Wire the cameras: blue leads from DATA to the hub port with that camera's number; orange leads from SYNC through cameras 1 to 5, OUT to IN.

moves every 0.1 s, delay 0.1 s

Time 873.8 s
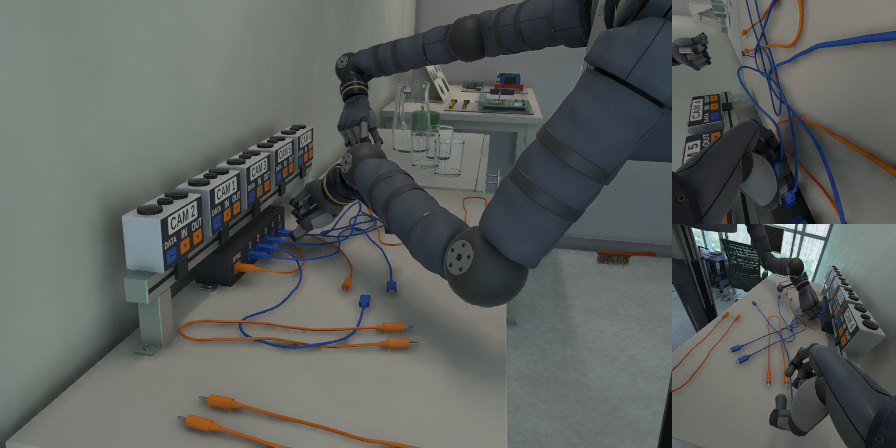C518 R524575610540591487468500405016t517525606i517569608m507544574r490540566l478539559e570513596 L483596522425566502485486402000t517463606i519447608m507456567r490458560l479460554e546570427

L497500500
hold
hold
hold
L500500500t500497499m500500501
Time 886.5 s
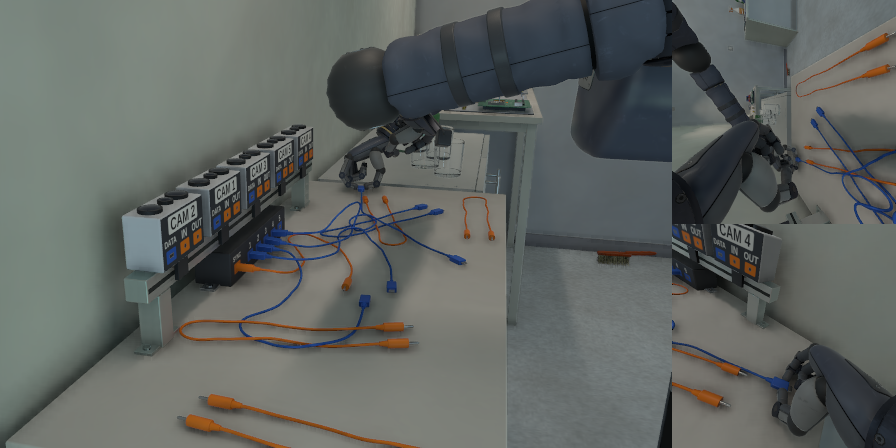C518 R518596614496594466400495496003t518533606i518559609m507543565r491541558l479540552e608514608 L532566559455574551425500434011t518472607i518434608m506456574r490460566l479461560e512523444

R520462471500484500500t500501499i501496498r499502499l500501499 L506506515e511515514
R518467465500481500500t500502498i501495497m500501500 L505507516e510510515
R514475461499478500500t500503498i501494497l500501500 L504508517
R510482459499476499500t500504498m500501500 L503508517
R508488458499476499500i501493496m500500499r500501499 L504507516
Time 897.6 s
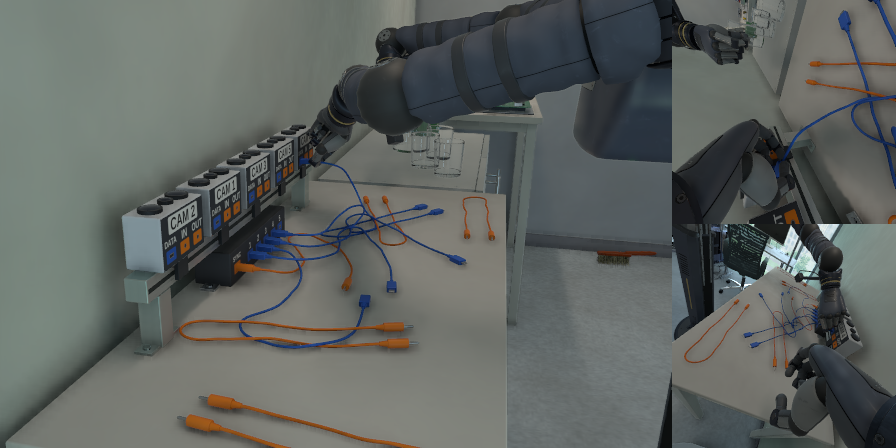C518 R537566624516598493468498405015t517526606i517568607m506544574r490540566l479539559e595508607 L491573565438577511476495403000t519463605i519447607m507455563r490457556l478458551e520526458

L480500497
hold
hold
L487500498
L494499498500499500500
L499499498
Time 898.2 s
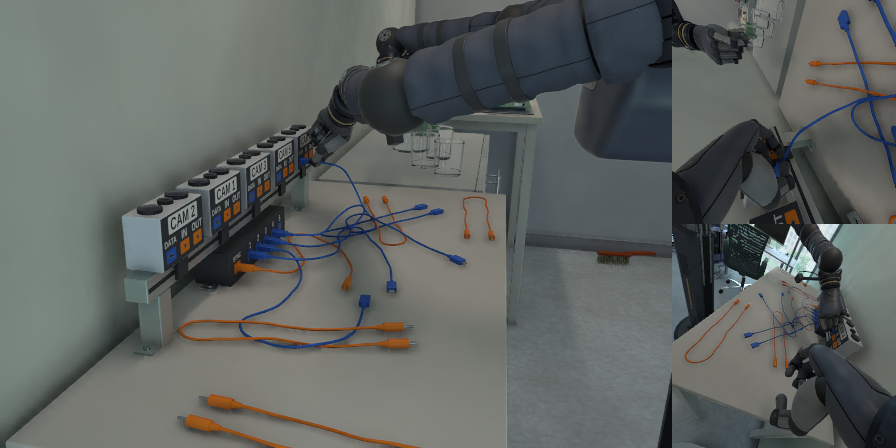C518 R536566624516598493468498405015t517526606i517568607m506544574r490540566l479539559e594508607 L491573565437577511476495403000t518463605i519447607m507455563r490457556l478458551e520527458

L502499498500500499500
L502499499
hold
R502499500 L502500500t500496498i501504497m500500502r500501502l500501501
R501500499 L501500499t500502500i500497499m500501504r500502506l501501503
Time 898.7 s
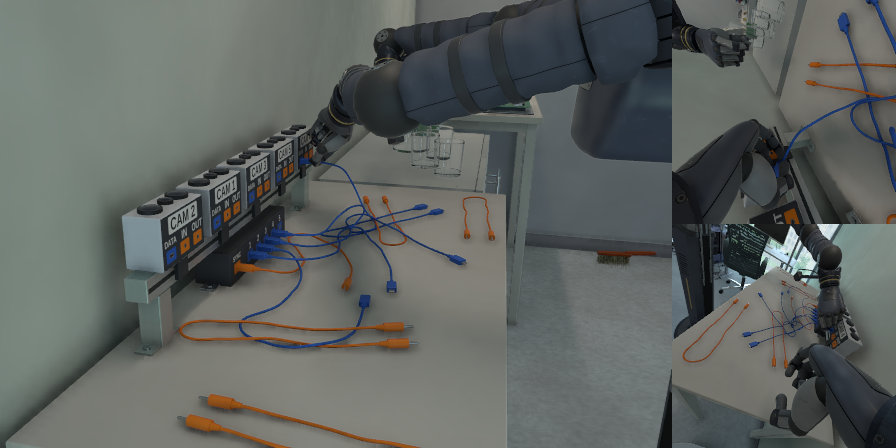C518 R536566624516598493468499405015t517526606i517568607m506544574r490540566l479539559e594508607 L491573565438578511476495403000t517462606i519446608m507455563r490457557l478458551e519527457

R500500499 Lt500506502i499492500m500503508r500502505l501502507
Li499492500m500501508r500501507
Lt500504500r500501505l500501504
Lt500501499i500499500m499499503r500501503
Lm499500502r500500501l500501501
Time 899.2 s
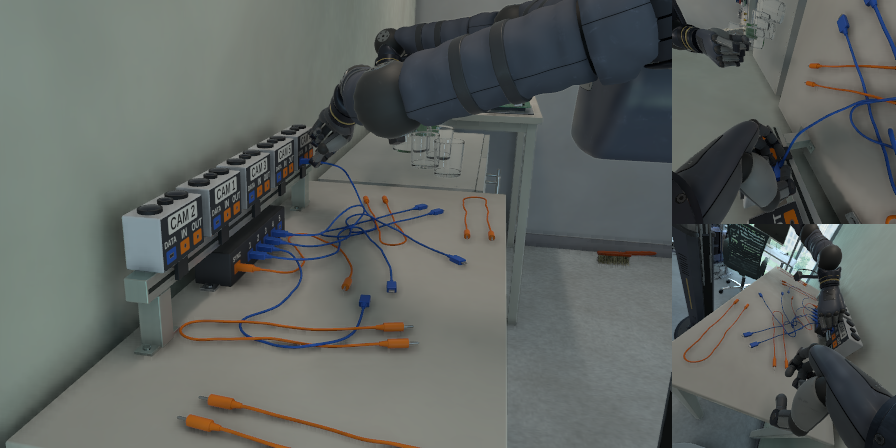C518 R536566624516598493468499405015t517526606i517568607m506544574r490540566l479539559e595508607 L491573565438578511476495403006t517468606i518438608m506457574r490460566l479461559e519527457

hold
Lm500500501
L501498500
L505494499e497494499
L510488497
L517482495
L520479495t500504500i499496500
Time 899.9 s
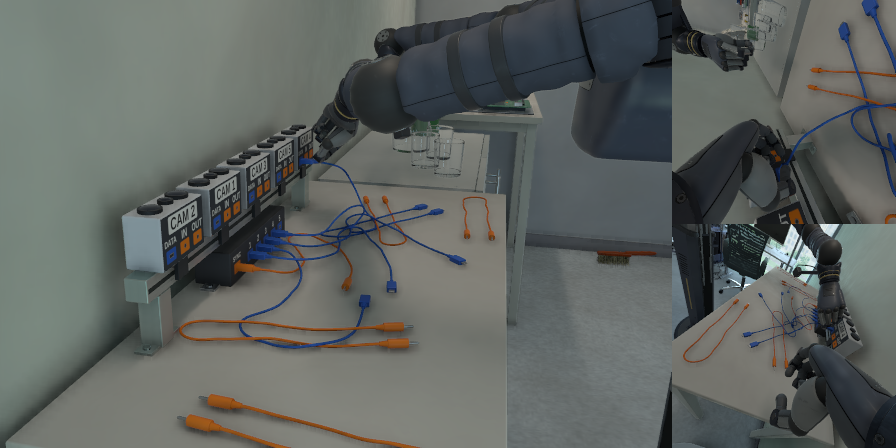C518 R536566624516598493468498405015t517526606i517568607m506544574r490540566l479539559e595508607 L496568564438578511476495403006t517468606i518438608m506457574r490460566l479461559e518525456

L518482496
L512488497
L506494498
hold
hold
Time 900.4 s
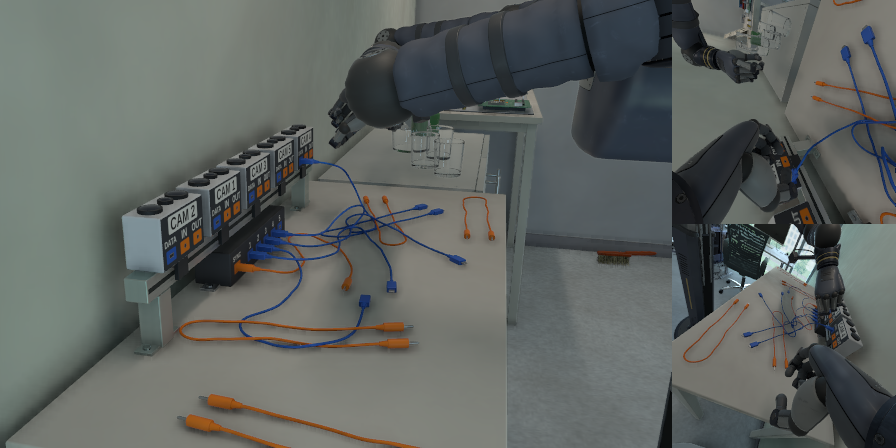C518 R536566624516598493468498405015t517526606i517568607m506544574r490540566l479539559e595508607 L501563562438578511476495403012t517472606i517434608m506457574r490460566l479461559e517523455

R513499497
R527499493
R542499490501500500500
R548499488
R541499490
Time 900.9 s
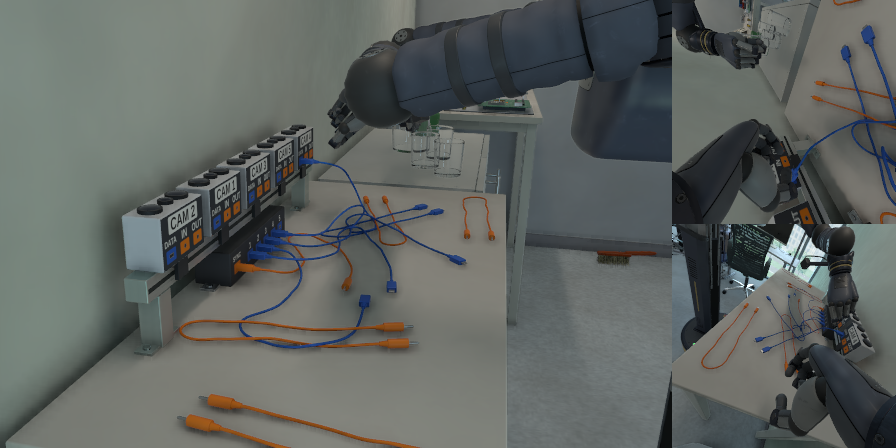C518 R552566620516598494469500405015t517526606i517568607m506544574r490540566l479539559e614505610 L501563562438578511476495403012t517472606i517434608m506457574r490460566l479461559e517523455

R527499493500500500500
R512500496
hold
hold
hold
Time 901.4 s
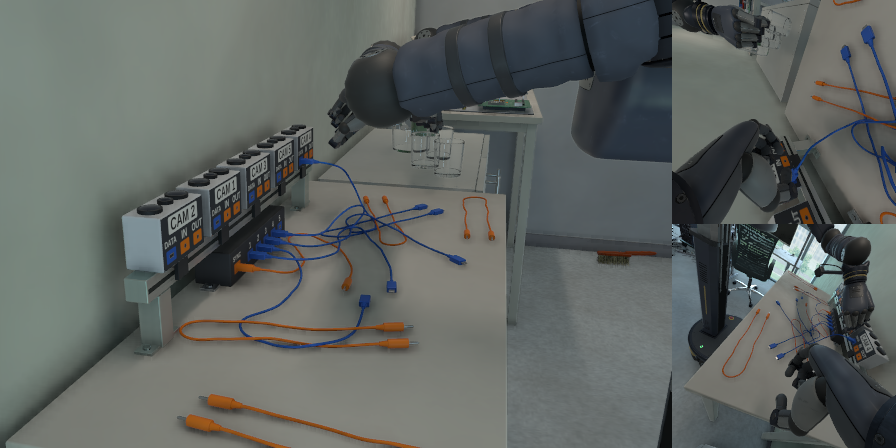C518 R559566618516598495469500405015t517526606i517568607m506544574r490540566l479539559e622502609 L501563562438578511476495403012t517472606i517434608m506457574r490460566l479461559e517523455

R501500500 B500500499
B500500490
B500500475
L501500501 B500500457
R503500502 L503499502 B500500443
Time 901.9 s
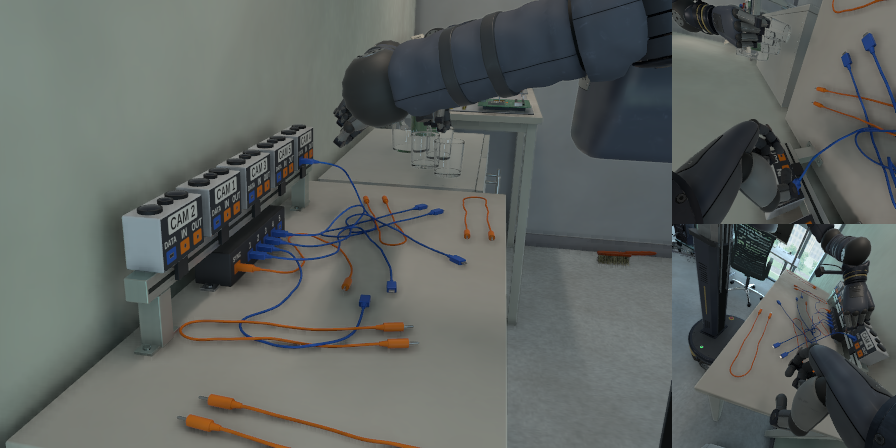C518 R569566622516598494463500407015t517526606i517568607m506544574r490540566l479539559e631502609 L507563569439578515470495405012t517472606i517434608m506457574r490460566l479461559e516523461

R503500501500501500500 L503499502 B500500435
R502500500 B500500433
B500500437
B501500445
R499499499 B501500458
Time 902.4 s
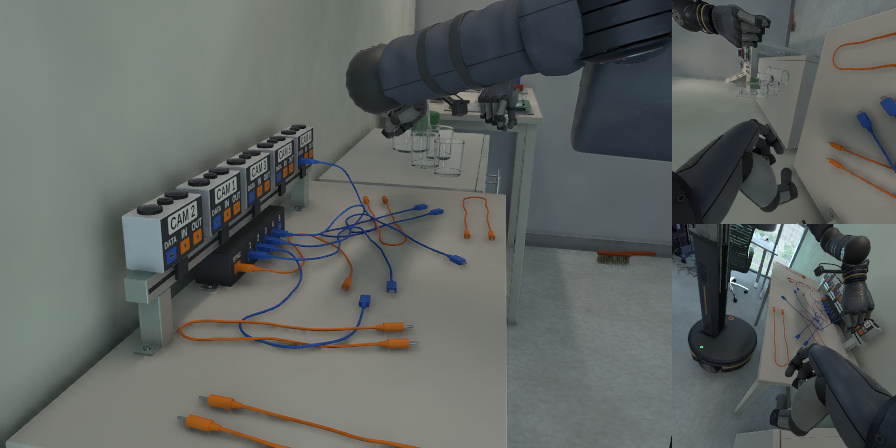C518 R607566629514598490441500419015t517526606i517568607m506544574r490540566l479539559e663502602 L535563592444578529449495414012t517472606i517434608m506457574r490460566l479461559e517523485

B501500475
R498499500 L498500499
R497499499500499500500 L497500498
hold
hold
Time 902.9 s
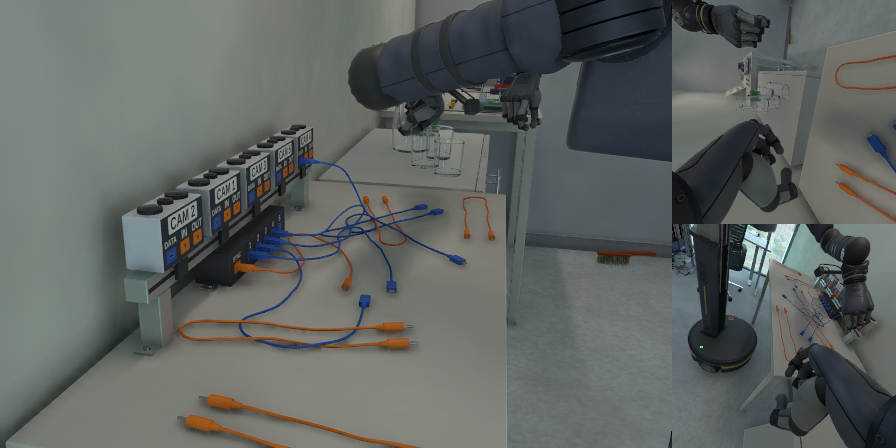C518 R613566629514598489439500421015t517526606i517568607m506544574r490540566l479539559e669502600 L539563596445578531445495417012t517472606i517434608m506457574r490460566l479461559e518523489

hold
hold
hold
hold
R491492496499501499500t500501500 L499498498500501501500
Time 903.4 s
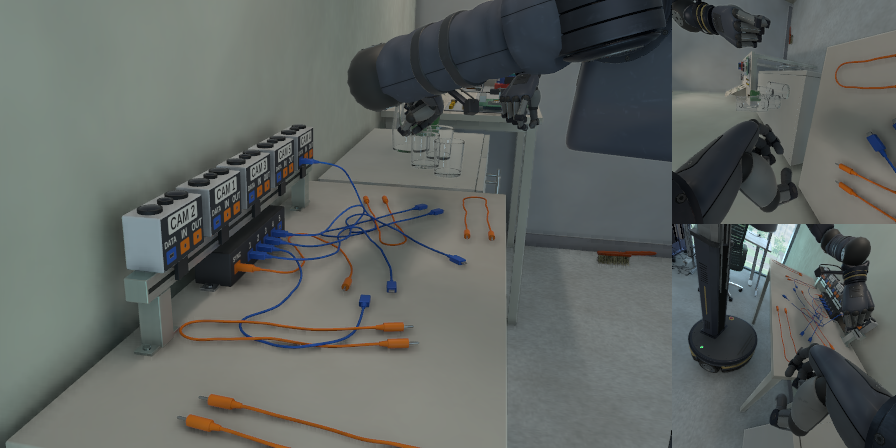C518 R613566629514598489439500421015t517526606i517568607m506544574r490540566l479539559e669502600 L539563596445578531445495417012t517472606i517434608m506457574r490460566l479461559e518523489

R480485492499503499500t500503499i500498499m500500499r500500499 L500497496499502501500
R464484486498505499500t500503500i500497500m499500500r500501500 L499497493498503502500
R451486481497506499500t500501500i500499500 L498497489498504502500
R443491478497505498500t501503499i501497499m500500498r500500498l500501498 L497498488499504503500
R441495478498505498500t500499500i500499500m501500500r500499500l500501500 L497499488499504503500
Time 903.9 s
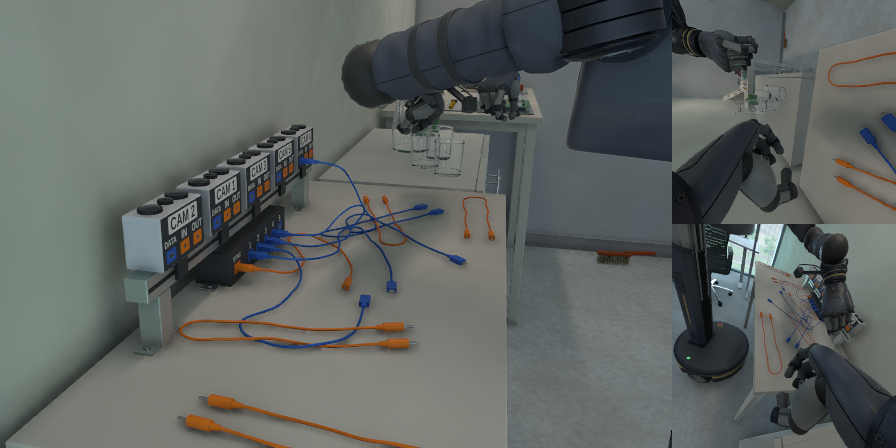C518 R593559621515598484432499426011t517529606i518566607m506543574r490541565l478539559e661504603 L539561592444576533441491420012t517472606i517434608m506457574r490460566l479461559e514522487

R442499479498506499500t500501500i500497500m500500499r500500499l501500500 L498500488498504502500
R443501479497506499500t500499501i500500501m500500501r500500501l501500501 L498500488498504502500
R443505479497505499500t500503499i500497499m500500499r500500499l500500499e461508507 L498500488498504503500
R443508479498505499500t500500501i500501500m500500501r500500501l500500501e460507505 L498500487498504503500
R443511480498505500500i500501501e458508503 L498500487498504502500
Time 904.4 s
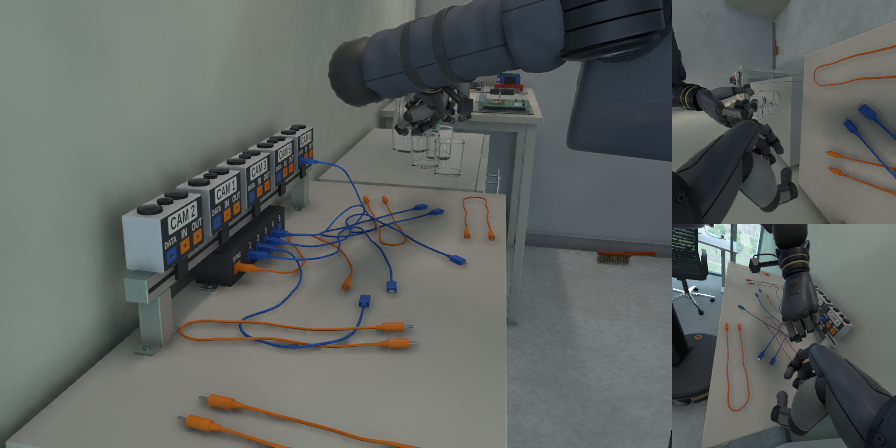C518 R562561610516596478425497433008t517530606i518564607m506543573r490540565l479539559e641509607 L538561585443575535435485425012t517472606i517434608m506457574r490460566l479461559e510521482

R444515480497505500500t500499501 L498500488499504502500
R446519481498505499500 L498500488499504503500
R447524482498505499500 L498501488499504503500
R450530484498505500500 L498501488498504503500
R454536486498505500500 L498501488498504502500
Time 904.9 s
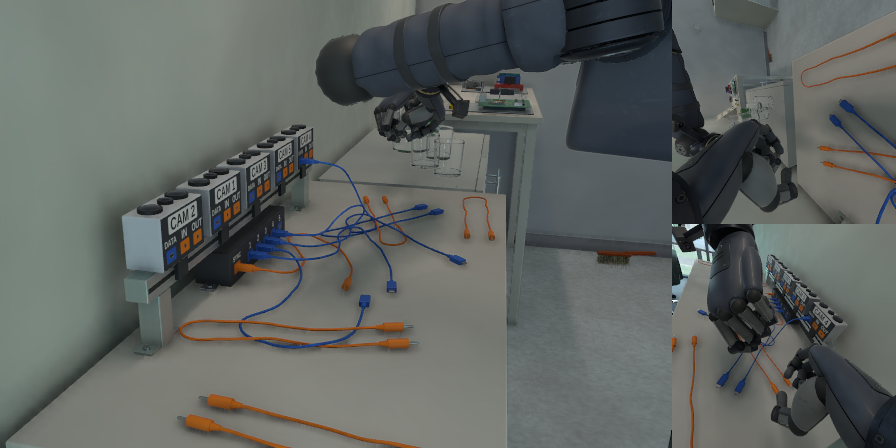C518 R533572599516595472420496441010t517529607i518565608m506543574r490540566l479539560e616517604 L537561579442573537431480431012t517472606i517434608m506457574r490460566l479461559e506520478

R463542490499504500500 L498500488499504502500
R471545494499503500500e463520480 L499500490499504503500
R482538497e472515483 L499500493499503503500
R491526500500501501500 L500500496499503502500
R498513501
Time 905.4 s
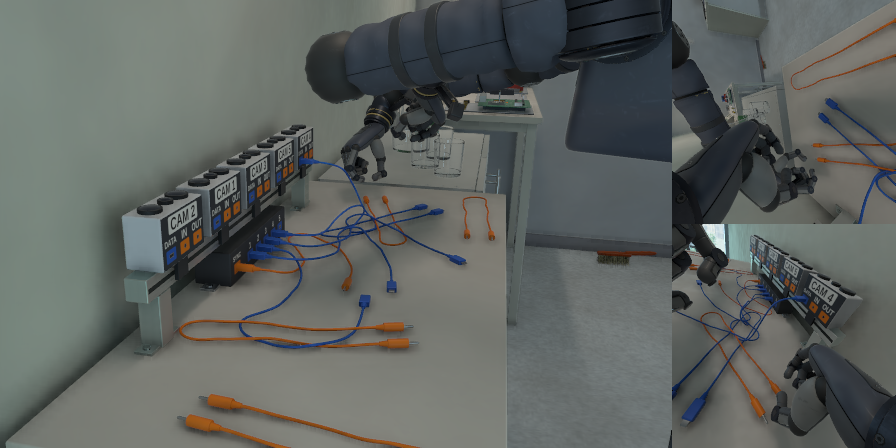C518 R519592596515594469417495444010t517529607i518565608m506543574r490540566l479539560e598526595 L536562575442571540427476436012t517472606i517434608m506457574r490460566l479461559e504518474

L501500499
hold
R500500500
hold
R500501500
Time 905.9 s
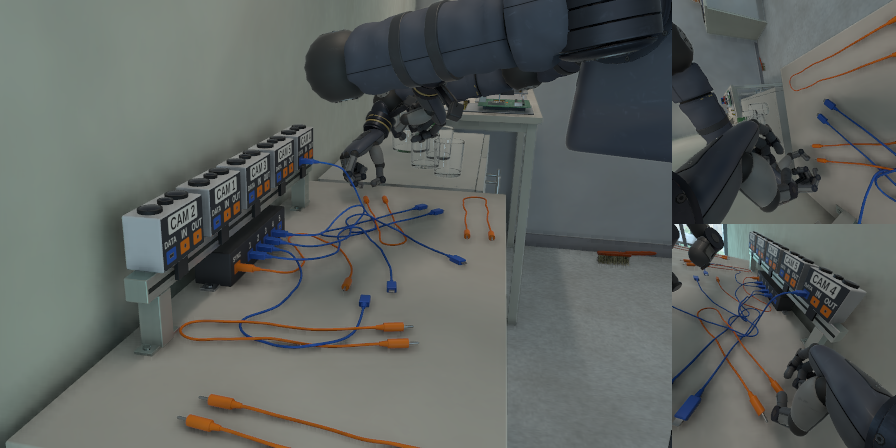C518 R519593596515594469417494445010t517529607i518565608m506543574r490540566l479539560e598527594 L536562574442571540427476436012t517472606i517434608m506457574r490460566l479461559e503518474

R500504499
R499509498
R498515497
R498518497
R499516498500501500500
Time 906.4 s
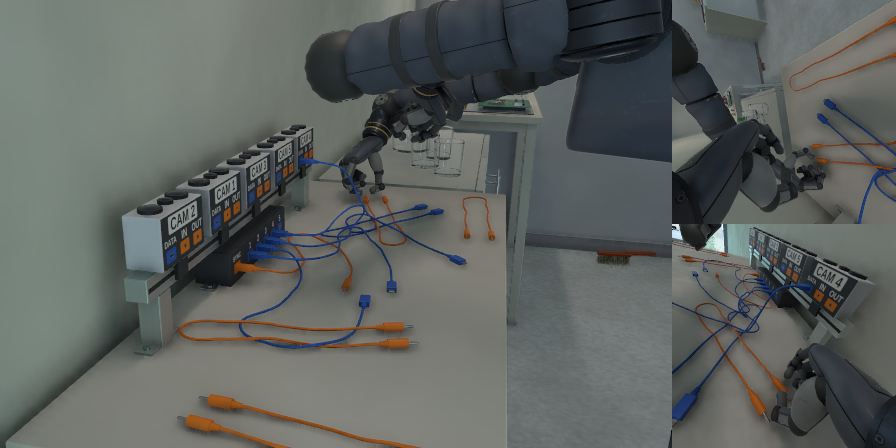C518 R519599595515594469417495445010t517529607i518565608m506543574r490540566l479539560e595530592 L536562574442571540427476436012t517472606i517434608m506457574r490460566l479461559e503518474

R500510499
R500505500
hold
Rt499499501
Rt499504501i500495500
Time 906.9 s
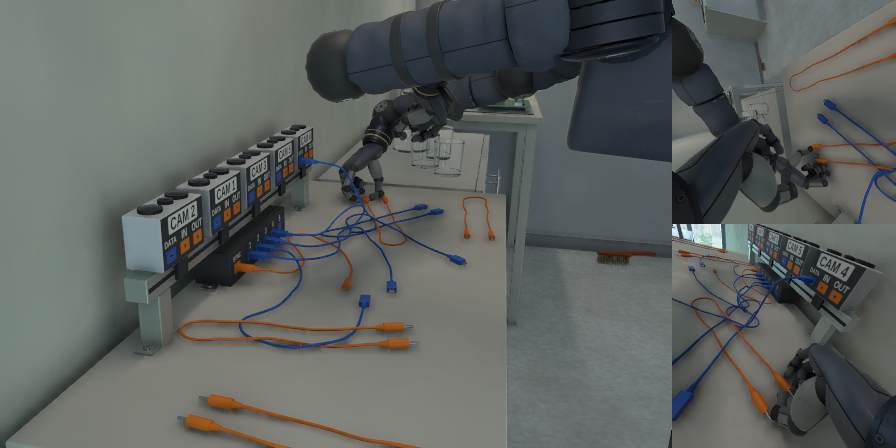C518 R519601595514594469416495445009t518530605i518565608m506543574r490540566l479539560e594531590 L536562574442571540427476436012t517472606i517434608m506457574r490460566l479461559e503518474

Rt499504501
Ri500494500
Ri501494500
Rt499499501i500499499
Rt499499500i500498498r500500499l500500499
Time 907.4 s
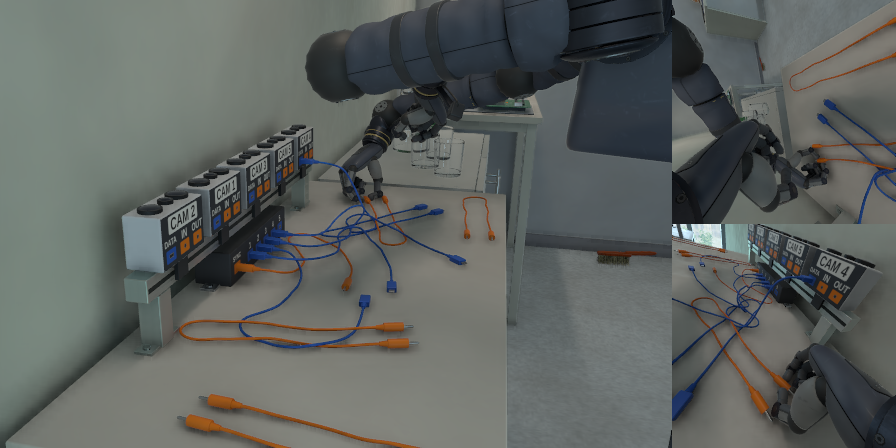C518 R519601595514594469416495445003t518533606i518559608m506543574r490540566l479539560e594531591 L536562574442571540427476436012t517472606i517434608m506457574r490460566l479461559e503518474

Rt500502499i501496497m500500497r500500497l500500497
Rt500505498i501494497l501500497
Rt500504499m500500497r500500497
Rt500505499i501494498m500500497r500500497l501501498
Rm500500497r500500497l500500498
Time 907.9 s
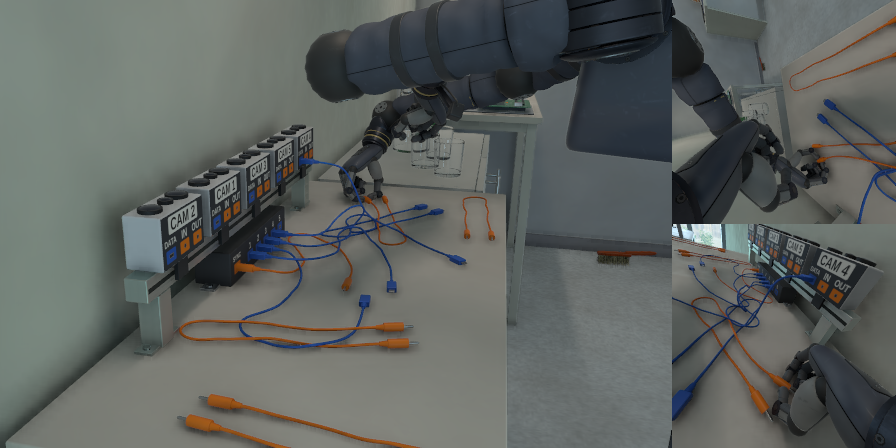C518 R519601595514594469416495445000t519535604i519557607m506543570r490540562l479540556e594531590 L536562574442571540427476436012t517472606i517434608m506457574r490460566l479461559e503518474

Rm500500497r500500497l500500498
Rm500500497r500500497l500500498
R502496499m500500497l500501498 L499502500
R504484498500499499500 L499504500
R507467494500498500500m500501497r499501498l500501498 L499508500
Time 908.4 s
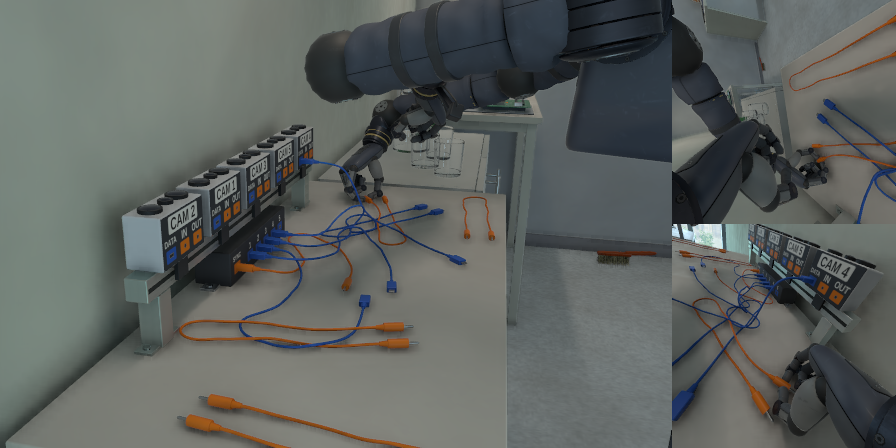C518 R519599595515594469417495445000t518535605i519557608m506543565r491540558l479540553e597530593 L536562574442571540427476436012t517472606i517434608m506457574r490460566l479461559e503519474

R512452488500497500500t500502500i501496499e531476524 L500511499
R518450480500495500500m500501499r500502499l500501499e533473523 L500512498500499500500
R520457472500492500500t500503499r500502500 L499512499
R518474471499492500500t501504498i501495497r500502500 L498511499
R512492478499494500500t501505498i501494497r500501499 L499508499
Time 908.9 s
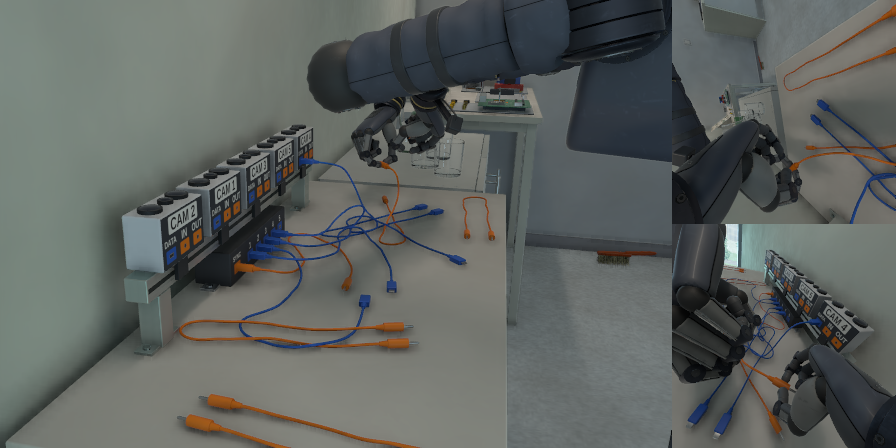C518 R528577584517594471423495437001t518535606i519557608m506545563r490543557l478542552e612520602 L535569574441571539427476436012t517472606i517434608m506457574r490460566l479461559e504522473

R507503487499496499500t501506497i501494496 L499504500
R502504494t501504499i500496498
Rt501502499i500497498r499500500
R500500500m500500501r500500501l500500501
Rm500500502r500499502
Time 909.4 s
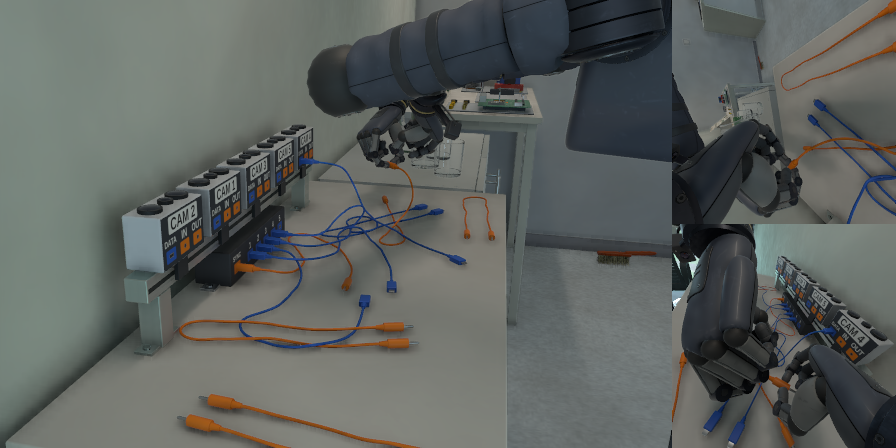C518 R530578580519594471425495434001t518535606i519557608m506545564r490543557l478542552e613520602 L535570574441571539427476436012t517472606i517434608m506457574r490460566l479461559e504523473

Rl501499501
L500501500
L499503501500502500500
L497505501500504500500
L495509502501505500500
L494512504501505501500
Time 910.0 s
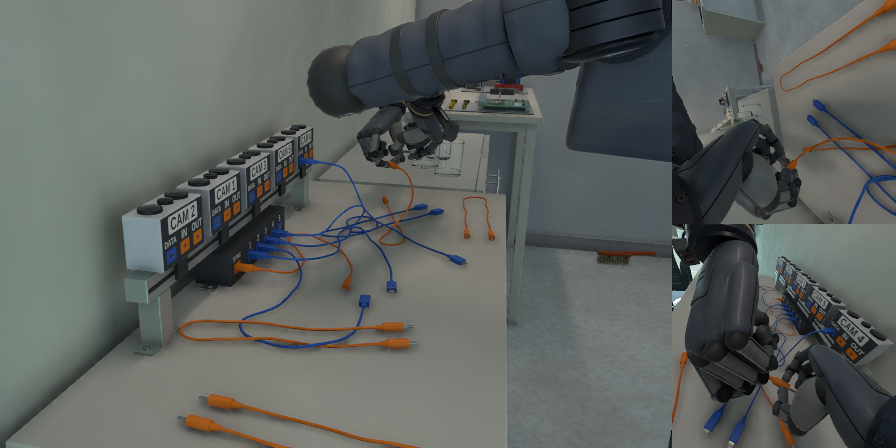C518 R530578581519594471425495434001t518535605i519557608m506545565r490542558l479541553e613520602 L534571575443571542425476438012t517472606i517434608m506457574r490460566l479461559e504523472

L494513504501506501500
L496511504501506500500t500499500
L496509503500505500500t500497499i500503499m500500499
L498506502500504500500t500498500i500503500m500499500
Lt500498499i500503499m500500499
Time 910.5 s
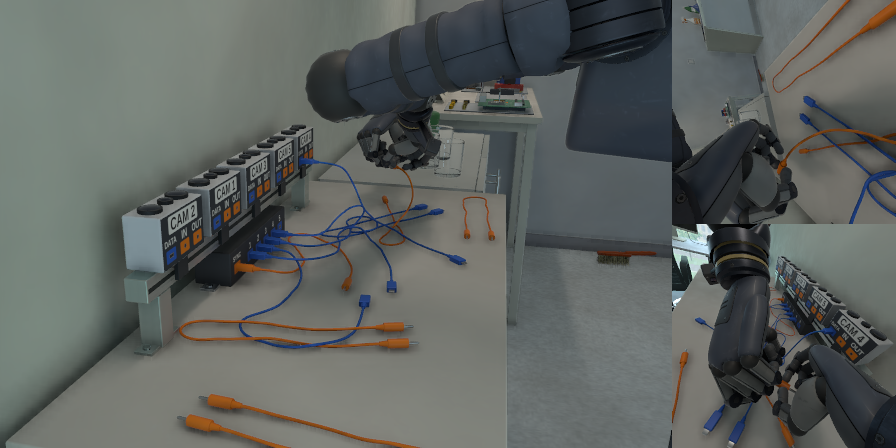C518 R530578581519594471425495434001t518535605i519557608m506545565r490542558l479541553e613520602 L532577577447570548420476446009t517470606i518435608m506457574r490460566l479461559e504524472

Lt500500501i500501500m500500501
Lt500499499i500502499m501500500
Lt500501500i500500501m500500501
Lt500497500i500503500
Lt500499500i500501500
L500500500t501496499i501504498m500500497r500500498l500499498
Lt500501500i500501500m500499500r500500501l500500501
Lt500499500i500502500m500500499r500500499l501500500
Lt500499501i500500501m500500502r500500501l500500501
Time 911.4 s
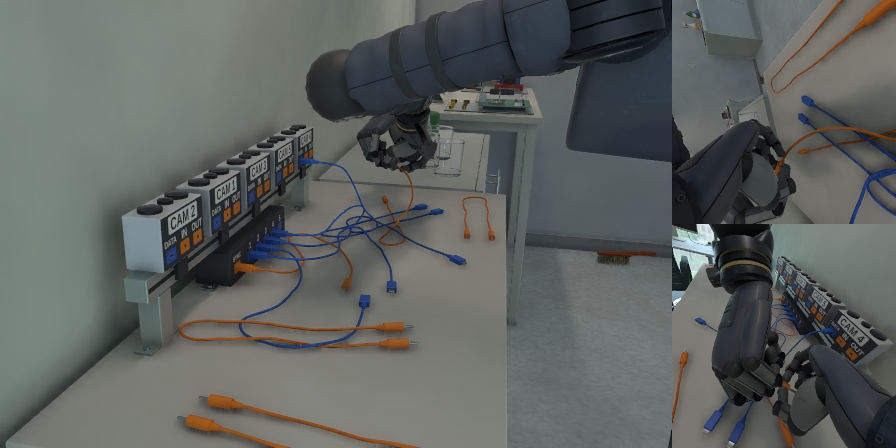C518 R530578581519594471425495434001t518535605i519557608m506545565r490542558l479541553e613520602 L532577577447570549419476446003t518466606i518440608m506457573r490460565l479461559e504524472

Lt500499500i500501500m500500501
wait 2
L499500501
L499500502t500497500i501504500
Lt500496500i501505500
Li500505500
Li500505500
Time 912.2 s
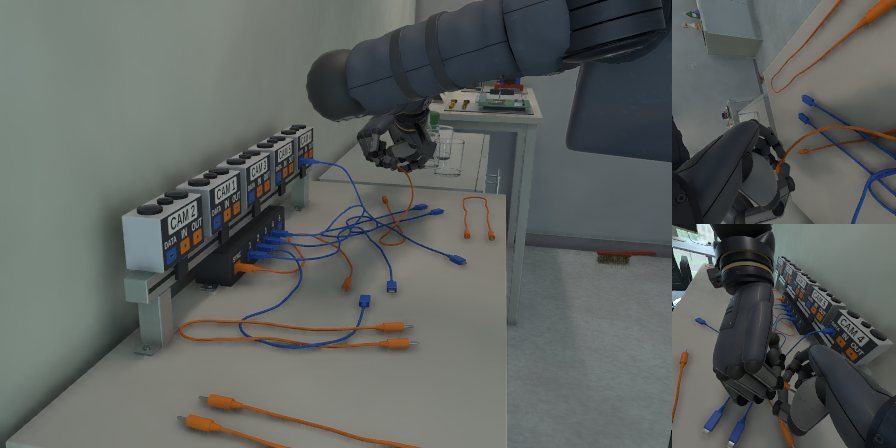C518 R530578581519594471425495434001t518535605i519557608m506545565r490542558l479541553e613520602 L532577578447570549419476447000t518463606i519444608m506457574r490460566l478461560e504524472

Lt500502500i500501499
Lt500498499i501504498m500500498r500500498l501500498
Lt501496498i501505497m500500497r500500497
Lm500500497r500500497l501500497
Lm500500497r500500497
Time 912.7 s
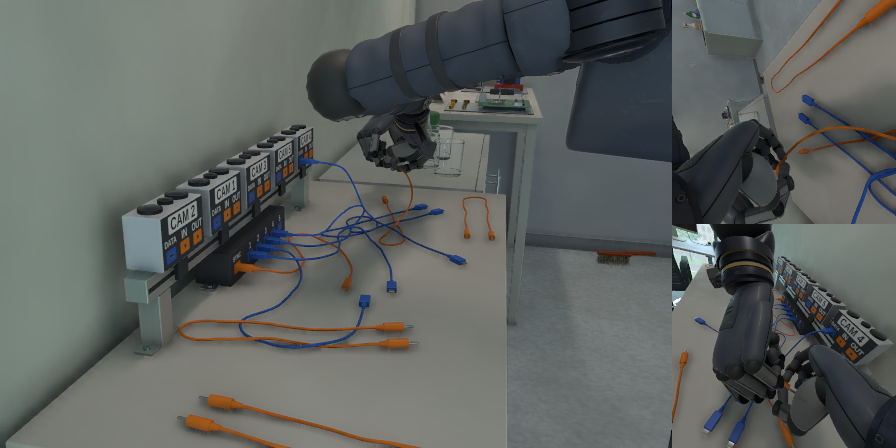C518 R530578581519594471425495434001t518535605i519557608m506545565r490542558l479541553e613520602 L532577578447570549419476446000t518463606i519446608m506457572r490460564l479461558e504524472

Lt500497499i500503499m500500497r500500497l500500498
Lt500498499i500502499m500500497r500500497l500500498
Ri500498499 Lr500499498l500499498
Rt500501500i500499500
Rt500499500i500501500 Ll500499500
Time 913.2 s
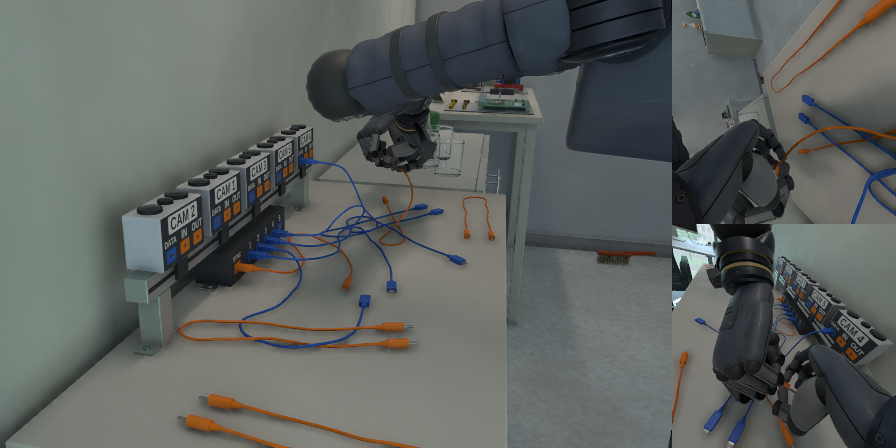C518 R530578581519594471425495434002t518535605i518558608m506545565r490542558l479541553e613520602 L532577578447570549419476446000t517463606i519446608m507456567r490459560l479460554e504524472

Rt500497500i500502500
Rt500496501i500503499
Rt500495500i500504499
Rt499493500i499509499m500499504r500500502l500499502
Rt499495500m500500506r500500504
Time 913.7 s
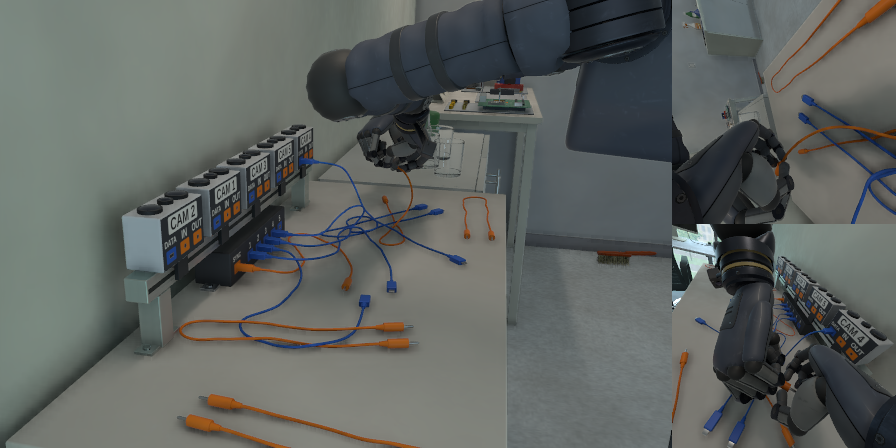C518 R530578581519594471425495434009t518529606i518562608m506545566r490542558l479541553e613520602 L532577578447570549419476446000t517463606i519446608m507456567r490459560l479459554e504524472

Ri499505500m500500506l500499505
Rm500500504r500500503
Rm500499503l500500504
Rr500500502
R500498501500499501500
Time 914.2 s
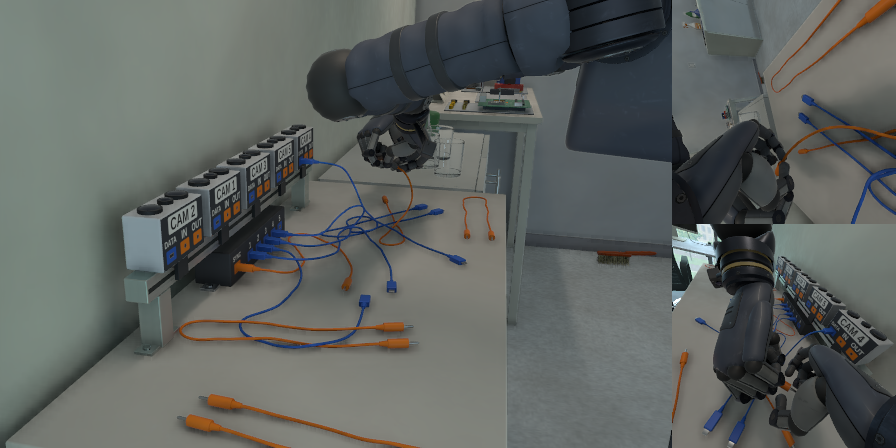C518 R530578581519594471425495434016t517525606i517569607m506543573r490542563l478539559e613520602 L532577578447570549419476446000t517463606i519446608m507456567r490459560l479459554e504524472

R501492506502498502500
R503485514504496503500r500499501 Li501503499
R508480527507494506500
R514479538509492508500r500499501 L500499499500499500500t501497499l500500499
R518481543509491508500e514486506 L499497495500494500500i500503498m500499499r499499499
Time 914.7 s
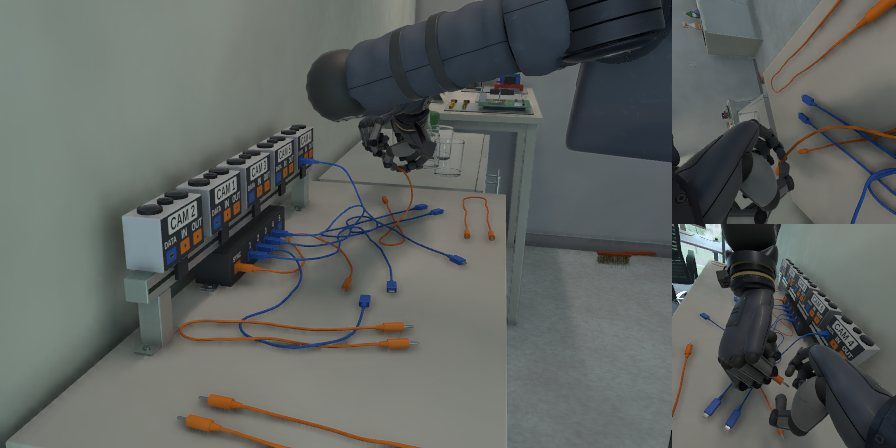C518 R532572589514597479430495428016t517525606i517569607m506543574r490541565l478539560e617516604 L531577577447570548419476446000t517464606i519446608m506456567r490459560l479459554e504524472

R519484544509490509500e514487505 L496494490500487500500
R520486544508490509500e513489504 L487490488499478500500
R521488544508491509500 L477486489499471499500m500500499
R522489545508491510500 L470486492499469499500e502498504
R522490546508490510500 L466488495499471499500t500496498i501504498m500500499r500499499l500500499
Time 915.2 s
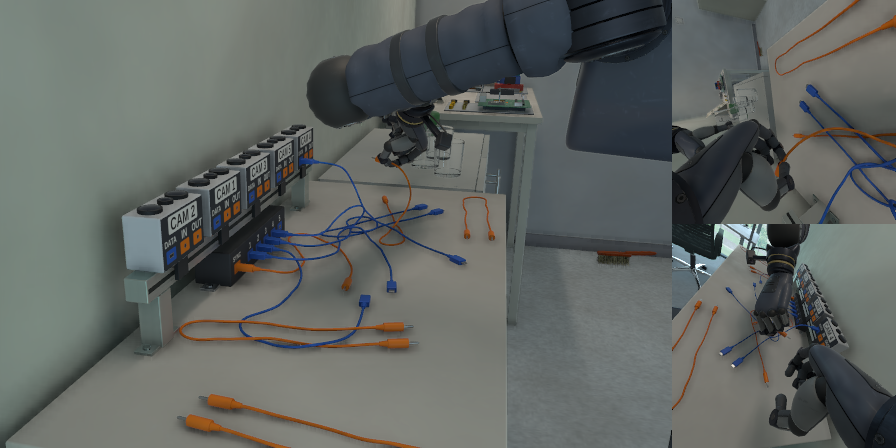C518 R542564614499600496444496417016t517525606i517569607m506543574r490540566l478539560e624511606 L524573572435571526443476422000t518463606i519446608m507456566r490458559l478459553e504526471

R522491545507490510500 L463493498499473499500m500500499r500499498l500499499
R522492544507490510500 L462500500499477499500t500495498m500500498l500499499
R521493542507490511500 L470504501500485500500l501499499
R519494538506490511500 L481504502500492500500r500499499
R515496528505492509500 L490504501500496500500i501505497m500499499l500500499
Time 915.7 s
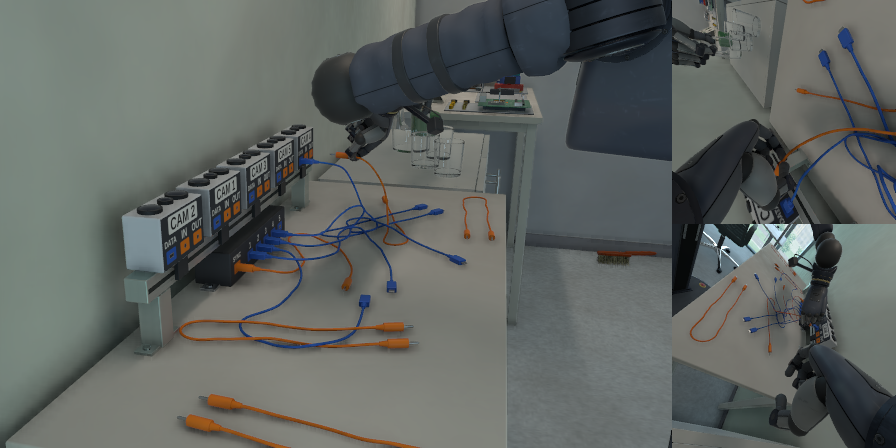C518 R552559638479598506461498408016t517525606i517569607m506543574r490540566l478539560e625510607 L506572570431572498477476406000t517463606i519446608m507456564r490457557l478458552e506526474

R509497517503494507500 L495502501
R504498508502497504500 L498501500
R500499502501499501500
L500500500
R500500499
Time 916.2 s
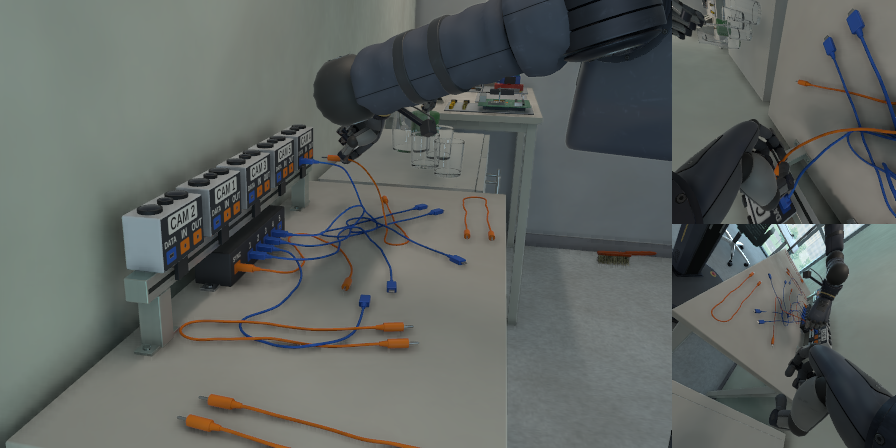C518 R555558645470595508468498405016t517525606i517569607m506543574r490540566l478539560e624510607 L504572570431572497479476405000t517463606i520446608m507455563r490457557l478458551e506526474

L499500500
L495500501500499500500
L489500502500498499500
L488500503500497498500
L488500503499497498500
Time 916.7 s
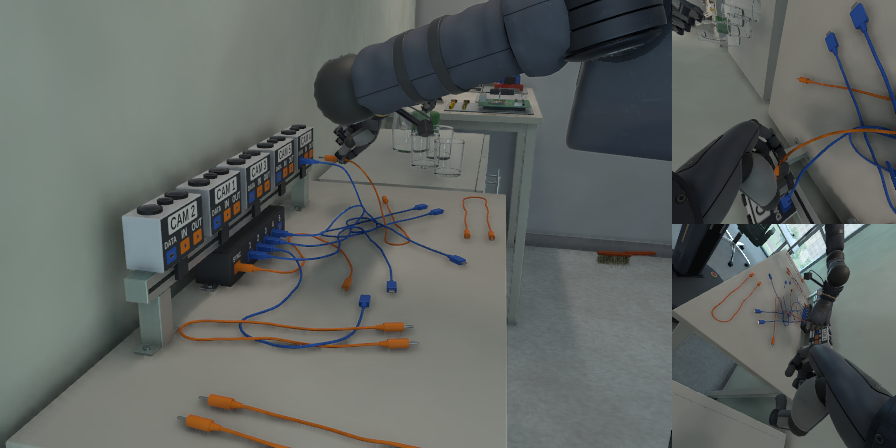C518 R555558645470595508468498405016t517525606i517569607m506543574r490540566l478539560e625510607 L501573571432573495481476405000t517463606i520446608m507455563r490457557l478458551e506526475

L490499503
L493499502500499499500
L496500501
hold
hold
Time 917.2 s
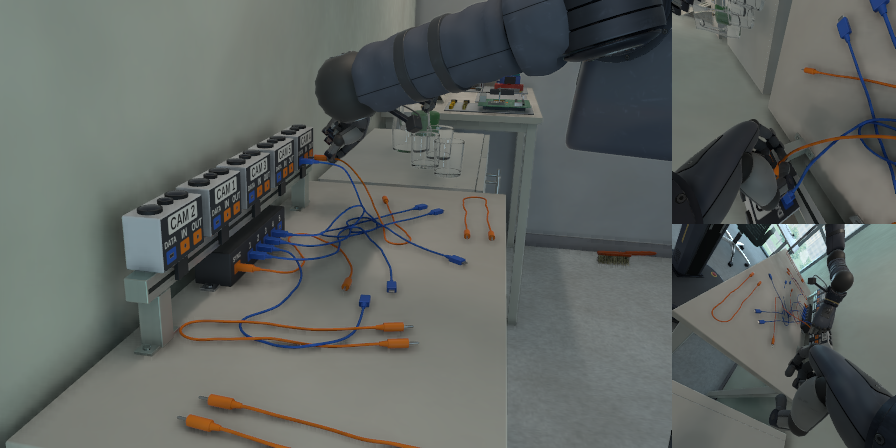C518 R555558645470595508468498405016t517525606i517569607m506543574r490540566l478539560e625510607 L497573572433574493483476405000t517463606i520446608m507455563r490457557l478458551e507525476

hold
hold
hold
L498500500t501495498r500500499
L495500500t501493497i501506496
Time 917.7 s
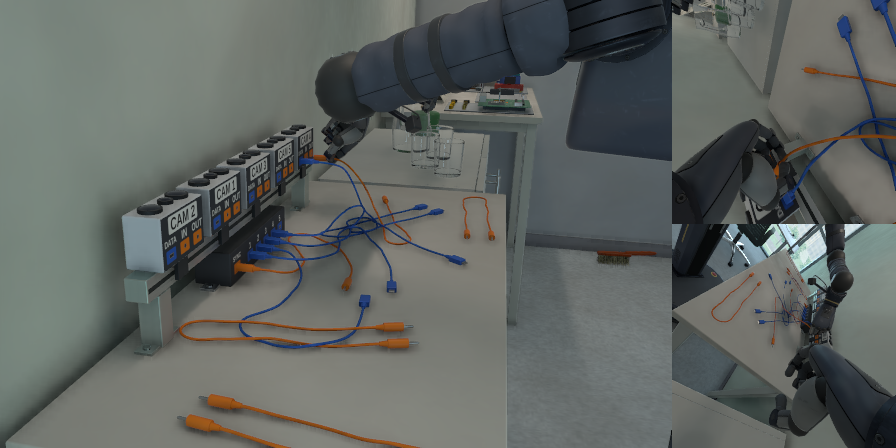C518 R555558645470595508468498405016t517525606i517569607m506543574r490540566l478539560e625510607 L497573572433574493483476404000t517463606i520446608m507455563r490457556l478458551e507525476

L492499501i501507496
L490499501
L489500501
L488500501
L488500501500499500500
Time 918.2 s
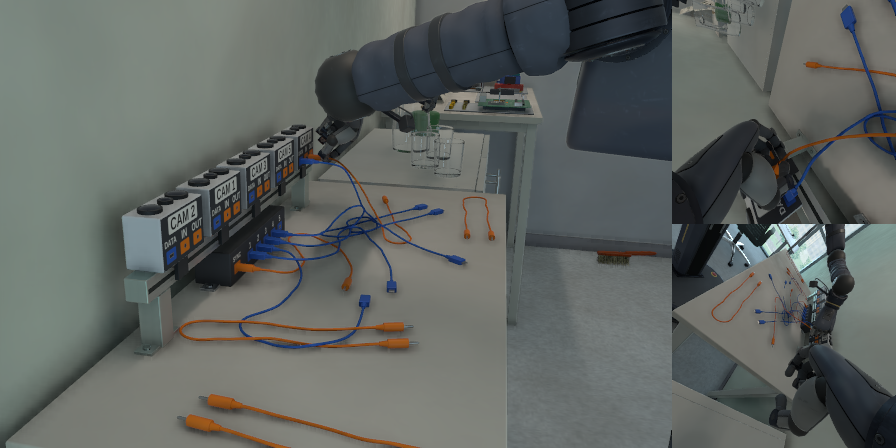C518 R556558645470595508468498405016t517525606i517569607m506543574r490540566l478539560e625510607 L494573573434574493482476405000t518462605i520447607m507455563r490457556l478458551e507525476

L486500500
L485501499
L487500500
hold
hold
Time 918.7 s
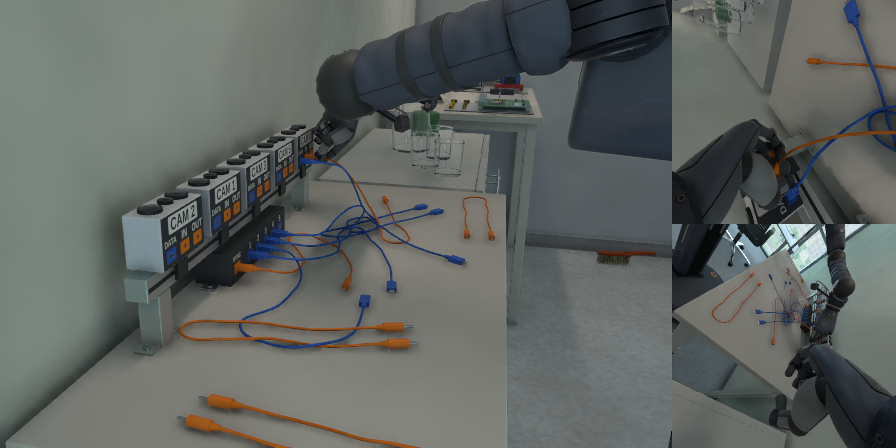C518 R556558644470595508468498405016t517525606i517569607m506543574r490540566l478539560e625510607 L492573573434575493482476405000t519462605i520447607m507455563r490457556l478458551e507525476

hold
L492499499
L497499499
L500499499500500500500
L502499499e498496500
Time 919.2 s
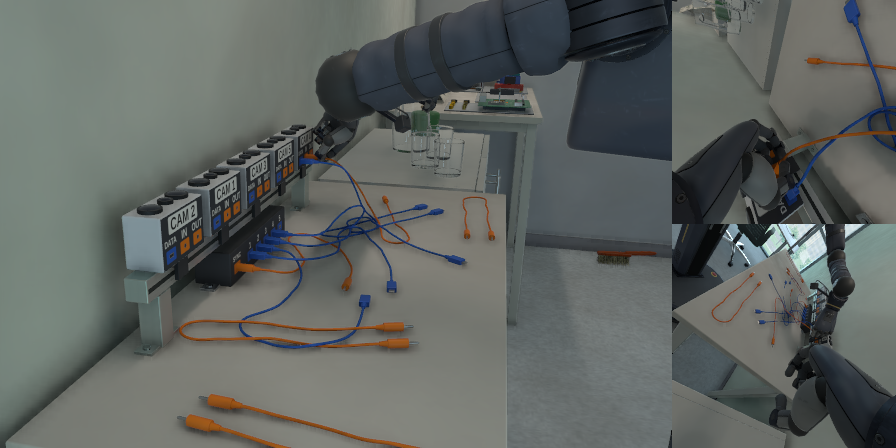C518 R555558645470595508468498405016t517525606i517569607m506543574r490540566l478539560e624510607 L493573573433574493483476405000t518462605i520447607m507455563r490457556l478458551e507525475

hold
hold
Lt500497498i500504497m500501502r500501502l501500501
Lt500502500i499497499m500502507r500501504l501501503
Lt500505501i499492500m500500508r500504507l501503506
Lt500505501i499492500m500500506r500502507l501502507
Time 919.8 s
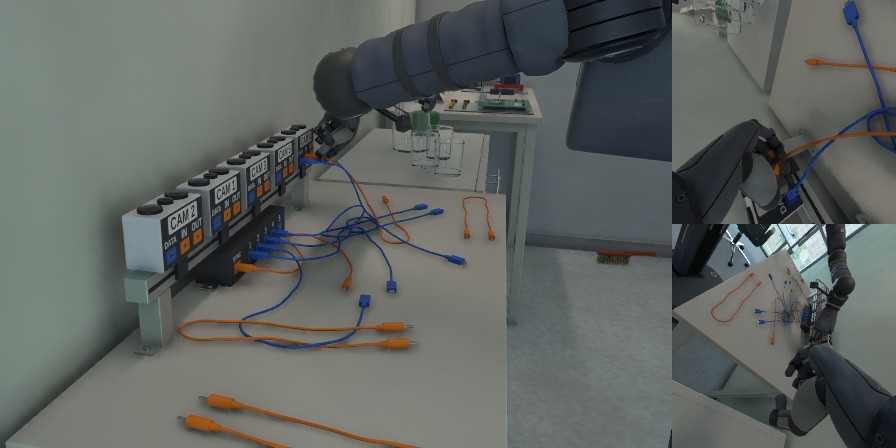C518 R555558645470595508468498405016t517525606i517569607m506543574r490540566l478539560e624510607 L493573573434574493483476405000t518464606i519444607m507456568r490458559l478459553e506524476

L501500500t500504501i499494501m500500505
Li499498500r500500502l500500502
Li499500500r500500502l500500501
L501499499r500500501
L505494498
